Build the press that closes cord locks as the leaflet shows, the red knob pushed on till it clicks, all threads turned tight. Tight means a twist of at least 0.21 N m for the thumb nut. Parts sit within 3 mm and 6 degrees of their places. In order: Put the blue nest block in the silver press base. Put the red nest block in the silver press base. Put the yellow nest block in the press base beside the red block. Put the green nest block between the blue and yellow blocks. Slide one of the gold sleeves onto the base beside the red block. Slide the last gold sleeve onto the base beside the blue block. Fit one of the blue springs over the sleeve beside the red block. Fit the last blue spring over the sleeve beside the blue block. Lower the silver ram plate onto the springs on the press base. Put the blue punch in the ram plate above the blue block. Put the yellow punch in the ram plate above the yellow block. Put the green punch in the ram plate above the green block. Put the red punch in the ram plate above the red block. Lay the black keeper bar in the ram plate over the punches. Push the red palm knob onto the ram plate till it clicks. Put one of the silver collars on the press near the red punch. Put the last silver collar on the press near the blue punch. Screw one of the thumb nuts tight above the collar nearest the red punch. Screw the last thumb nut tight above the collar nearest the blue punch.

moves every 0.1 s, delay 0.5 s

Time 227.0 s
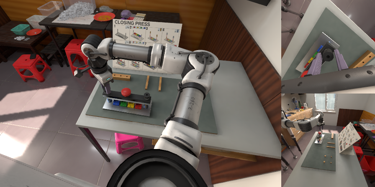C551 R457623353500600500427500569036e544568328

R500500500500442500500
R500500500500445500500
R500500500500464500500
R500500500500485500500
hold
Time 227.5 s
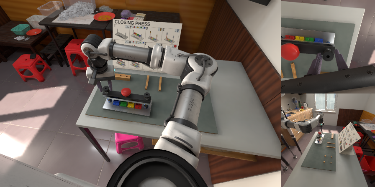C551 R457623353500600500403500476036e544570328

R500500500501500500484
hold
hold
hold
hold
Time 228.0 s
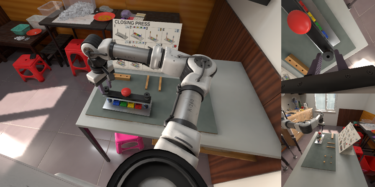C551 R457623353500600499444499417036e544572328

hold
R500500500499504500500
R500500500499522500500e498503501
R500500500500543500500
R500500500500555500500
R500500500500558500500
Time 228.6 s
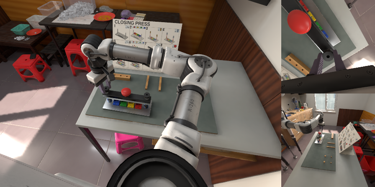C551 R457623353500600500444500417028e544571328

R500500500500558500500
R500500500500558500500
R500500500500558500500
R500500500500558500500
R500500500500558500500
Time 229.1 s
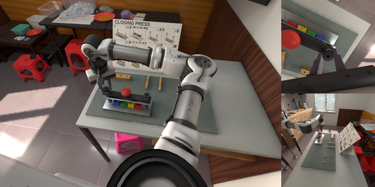C551 R457623353500600500407500462028e544572328

R500500500500558500500
R500500500500558500500e499497500
R500500500500559500500
R500500500500559500500
R500500500500558500500
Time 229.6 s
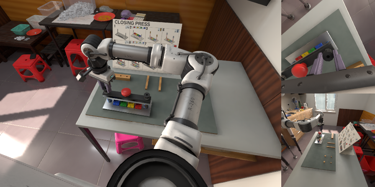C551 R457623353500600500418500558028e544569328

R500500500500558500500
R500500500500558500500
R500500500500558500500
R500500500500558500500
R500500500500558500500e500494499
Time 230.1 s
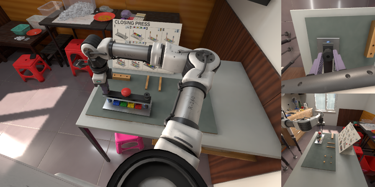C551 R457623353500600500506500600028e544566328

R500500500500558500500
R500500500500558500500
R500500501500558500500
R500500501500558500500
R500500501500558500500
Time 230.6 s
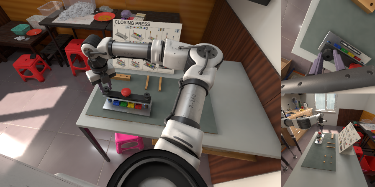C551 R457624353500600499587501549028e544562327

R500500501500558500500
R500500500500558500500e499491498
R500500501500558500500
R500500501500555500500
R500500501500536500500
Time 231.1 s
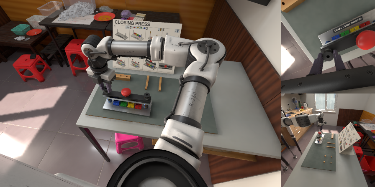C551 R457624353500600500588500453028e543557326

R500500500500515500500
hold
hold
R500500500500500500510
R500500501500500500507
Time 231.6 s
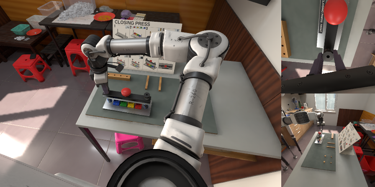C551 R457624353500600500511500401028e542552325

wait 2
R500500500
hold
R500500499500496500500
R500500500500478500500
R500500500500457500500
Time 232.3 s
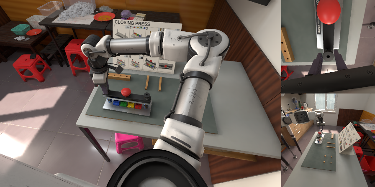C551 R457624354500600500505500400038e542551325

R500500500500445500500
R500500500500442500500
R500500500500442500500e502515503
R500500500500442500500
R500500500501442500500
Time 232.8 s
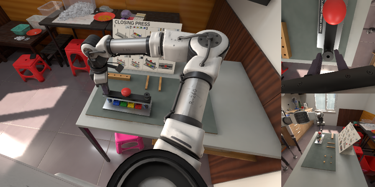C551 R457624353500600500524500403035e542552325

R500500500501442500500
R500500500500441500500
R500501500500442500500
R500501500500442500500
R500500500500442500500
